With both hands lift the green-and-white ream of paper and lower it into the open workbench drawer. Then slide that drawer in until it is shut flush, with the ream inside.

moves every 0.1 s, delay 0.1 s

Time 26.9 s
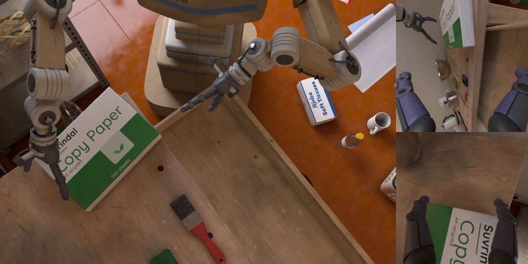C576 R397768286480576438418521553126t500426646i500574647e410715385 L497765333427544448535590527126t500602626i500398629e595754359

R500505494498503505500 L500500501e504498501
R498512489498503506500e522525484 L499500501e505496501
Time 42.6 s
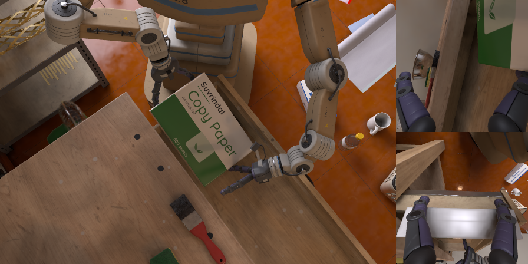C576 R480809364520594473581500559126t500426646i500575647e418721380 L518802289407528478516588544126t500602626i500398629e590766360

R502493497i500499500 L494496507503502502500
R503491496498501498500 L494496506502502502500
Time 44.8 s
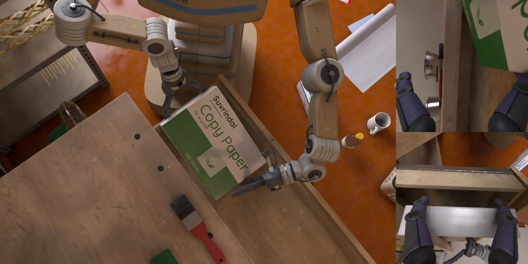C576 R490804350524592468580500560126t500426646i500574646e424721379 L527801282407525475519595525126t500601626i500398629e586761358

R515500479497501498500t500498500 L511496492495494503500
R515504480497501498500 L511496492495494503500
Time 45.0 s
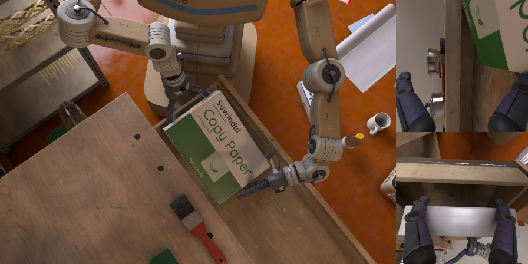C576 R493805346525591467580500560126t500426646i500574647e425723379 L530800280407523470517597519126t500601626i500398629e587762359

R513508482497501498500e512508497 L509496494496495502500
R511511485 L506497497496496502500
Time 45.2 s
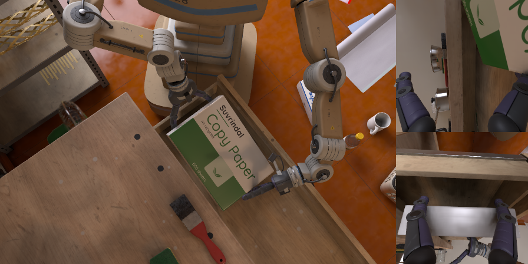C576 R496807343525590466580500560126t500425646i500574647e428725378 L533799277408520466517598514126t500601626i500398629e588763359

R508514489498501498500 L502497500497497502500
R507515491t500500499 L499497502498497501500
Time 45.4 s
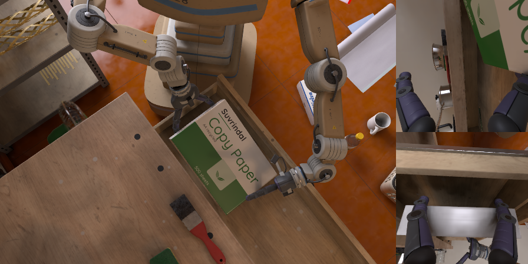C576 R497811341526590465580500560126t500425646i500574647e430727377 L535799275409519463517598508126t500602626i500398629e589763359

R505516493498502498500i500499500 L496497504499499501500
R504515495 L496498507499500502500
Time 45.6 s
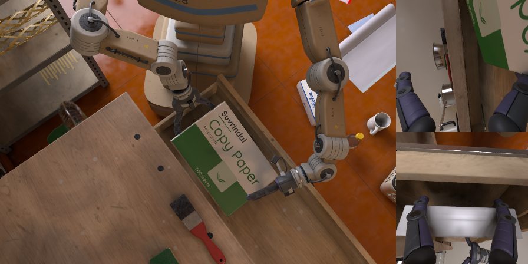C576 R498816340527590465580500560126t500425646i500574647e431730376 L536799275410519461519598504126t500602626i500398629e590764360

R503513495t500499500 L494498508500501502500
R503512495499501499500t500499500 L494498508501501502500
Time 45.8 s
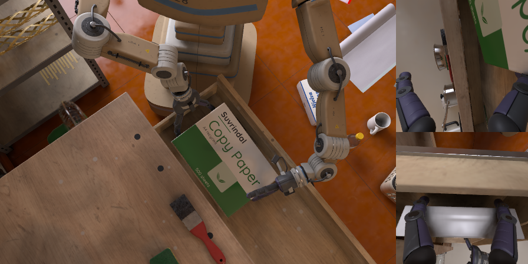C576 R498819340527590464580500560126t500426646i500574647e431734376 L536799275409518462519598502126t500602626i500398629e591764360

R503510495 L494498508501501502500
R503507496 L494499508501501502500
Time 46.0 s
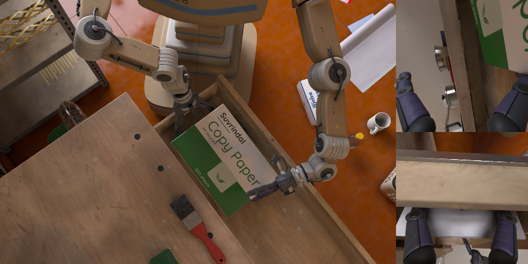C576 R498825340527590464580500560126t500425646i500574647e431737376 L536798276409518463520598498126t500602626i500398629e592764360

R503503497500501500500 L495499507501501501500
R502499497 L497499506500501500500
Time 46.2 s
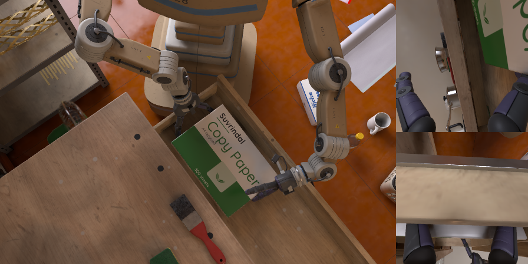C576 R498827340526590465580500560126t500425646i500573647e432739375 L536799277409518463521598496126t500601626i500398629e592764361

R501497499500501500500 L499499504499500500500
R500496501500501500500 L500498502499499500500
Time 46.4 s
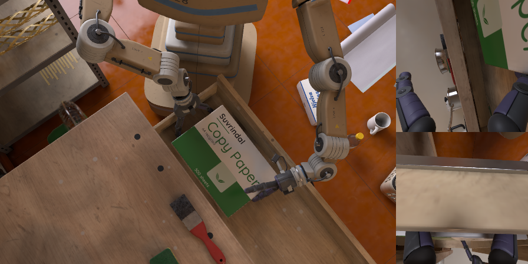C576 R498828340526590465580500560126t500425646i500573647e432740375 L535799277408518464522597494126t500601626i500398629e592764360

R499495502501501500500 L500498502499499500500
R497496503i500502499 L500498502498500500500t500501500
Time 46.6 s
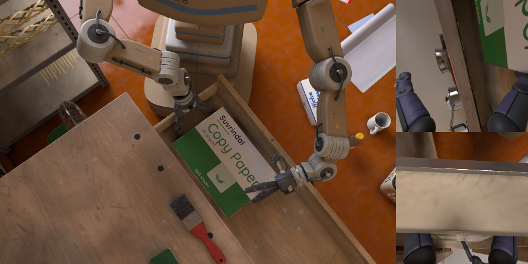C576 R498829340525590465580501560126t500425646i500572647e433740375 L536799277409518464523597493126t500601627i500398629e592764361

R496498505501500501500 L501497501498500499500
R495497506501500501500 L501495501498500499500
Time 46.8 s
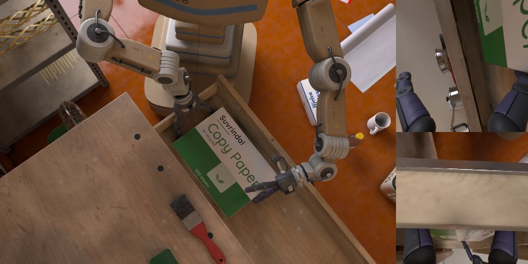C576 R497828341525591466581500559126t500425646i500573647e432739375 L536799276409518463523597491126t500601627i500398629e592764361

R497494505t500501500 L502492501
R498493503 L501491501499500500500
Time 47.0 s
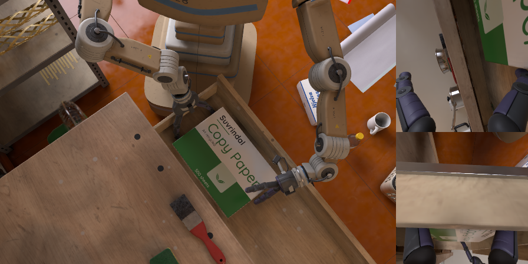C576 R496827342524591466581500559126t500425646i500574646e432739375 L537798276409518463524597490126t500602626i500398629e592764360

R498493502501500500500 L500491502
R499495501 L500493503499500500500
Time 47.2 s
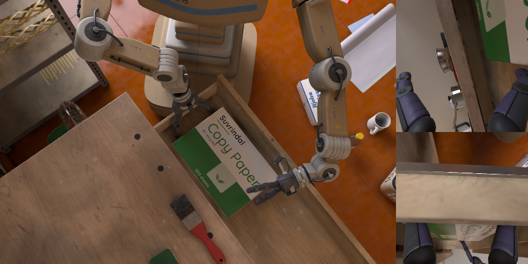C576 R496826342524591467581500559126t500426646i500574646e431738375 L537797275409518463524597489126t500602626i500398629e592763360

R499497501
hold
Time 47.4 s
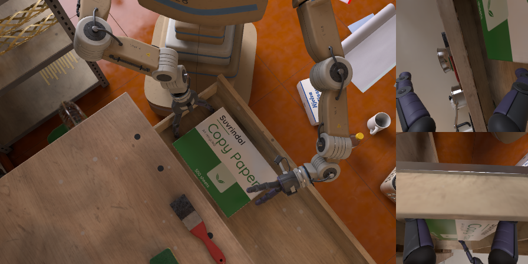C576 R496825342524591467581500559126t500426646i500574646e431737375 L537796275409518463524597488126t500602626i500398629e592763360

hold
R500498501
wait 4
L498497504
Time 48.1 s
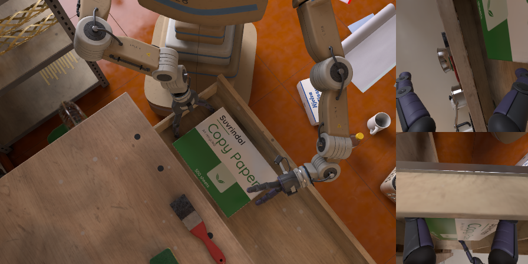C576 R496825342524591467581500559126t500426646i500574646e431737375 L537796275409518463523597488126t500602626i500398629e592763360

hold
hold
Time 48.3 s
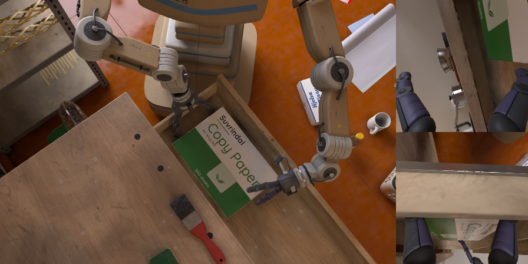C576 R496825342524591467581500559126t500426646i500574646e431737375 L537796276409518463523597488126t500602626i500398629e593763360

hold
R499496502 L499493503
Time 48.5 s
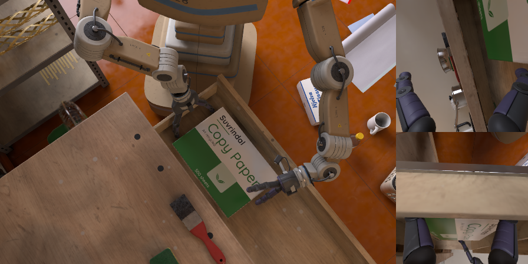C576 R496825342524591467581500559126t500426646i500574646e431737375 L537796276409518463523597488126t500602626i500398629e593763360

R498492502 L499486503499500500500
R498485503e500488501 L500474505498501501500
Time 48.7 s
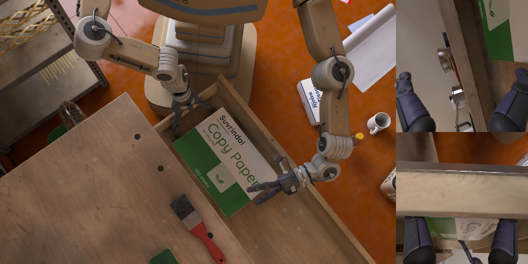C576 R496825342524591467581500559126t500426646i500574646e431737375 L537795276409518463524597488126t500602626i500398629e593762360

R499475503 L501464507498503501500
R503460505500501496500 L506455513498505502500
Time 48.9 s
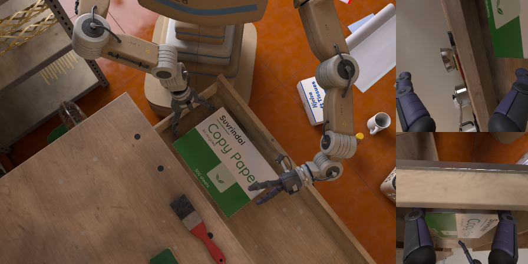C576 R496821343524591467581500559126t500426646i500574646e431734376 L537789276408516464523596486126t500602626i500398629e596761361

R510449508501502490500 L511451519498507503500
R526450513503502483500 L515456525499508503500
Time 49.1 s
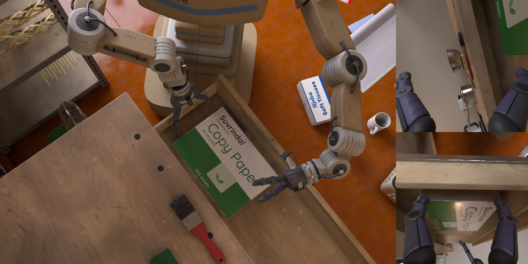C576 R497811344528590467581496558126t500426646i500574646e429729377 L539779279407514467520597484126t500602626i500398629e600757362

R541456516505501478500 L517464529500508502500
R551461518505501475500e497506499 L518471530500508502500
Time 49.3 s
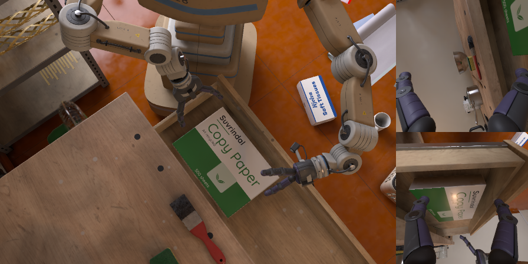C576 R504801347540586469581483557126t500426646i500574646e425726378 L543770284405513472518597483126t500602626i500398629e605754364

R554465520506502474500e499514497 L517475530501507502500
R554469522507502473500e503522495 L517479530501507502500
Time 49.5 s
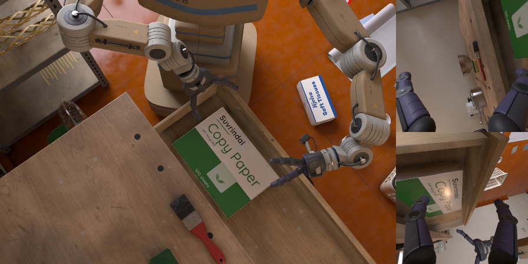C576 R516793350555579471577467555126t500426646i500574646e425727378 L547764290403511477516597482126t500602626i500398629e611751367

R556472523507504471500e506529494 L517482531500507501500
R557482523509508471500 L516485530500507501500
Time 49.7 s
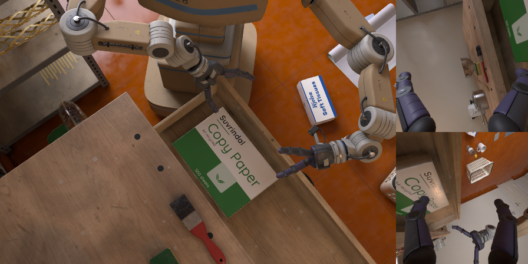C576 R529786355569567474569449551126t500426646i500574646e425731377 L551760296402511482514597482126t500602626i500398629e615750370

R553494522511512473500 L515487529501506501500
R539514514511518480500 L513490526501505501500
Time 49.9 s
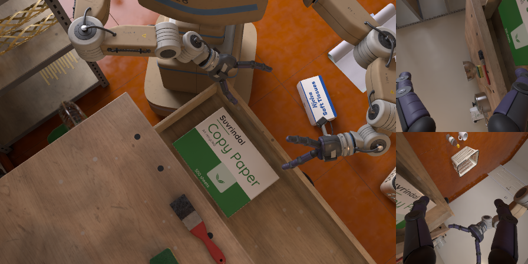C576 R542783360580554474560432542126t500426646i500574646e429738375 L555757302401510486513597482126t500602626i500398629e619748373

R522530505510522487500 L510492522501504501500
R509528500507517493500 L505495515500503501500
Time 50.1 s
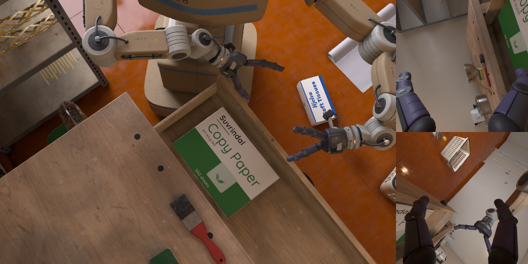C576 R549787362582546466556421527126t500426646i500574646e435749375 L558755307401510489511598482126t500602626i500398629e623748376

R501517498503510498500 L501498508500502500500
R498507498501505500500e504503501 L499498504
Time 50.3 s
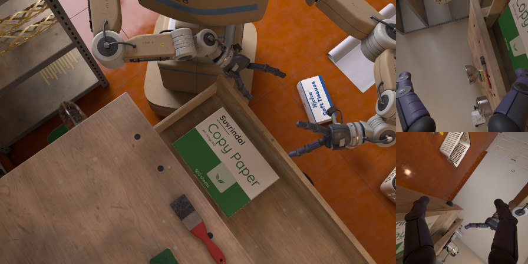C576 R551793361580545459555418518126t500426646i500574646e438757376 L559755310401509491511598482126t500602626i500398629e625748378

R499502500500502500500
hold
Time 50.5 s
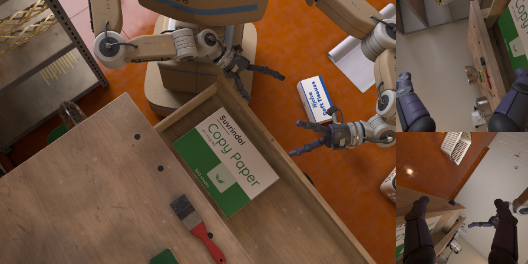C576 R550794360578545457555418515126t500426646i500574646e439758377 L560755310401509491511598482126t500602626i500398629e625747378

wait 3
L498499501
hold
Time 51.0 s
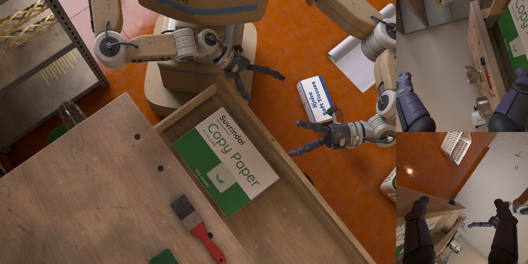C576 R551794360578545457555418516126t500426646i500574646e439758377 L560755310401509491511598482126t500602626i500398629e625747378

L498499501
L498499502
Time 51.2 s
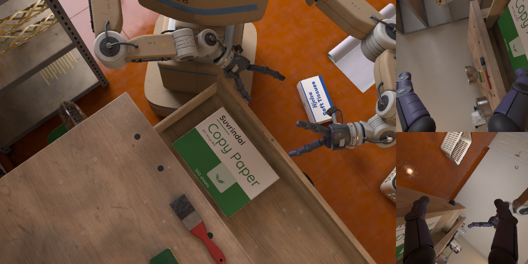C576 R551794360578545457556418516126t500426646i500574646e439758377 L559755310401509491511598482126t500602626i500398629e624747377

hold
hold
R499498499500503499500
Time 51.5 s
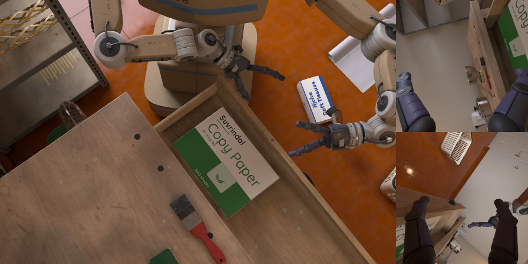C576 R551794360578545457556418516126t500426646i500574646e439758377 L559755310401509491511598482126t500602626i500398629e624747377

R497497497499507499500
R493497493498512499500
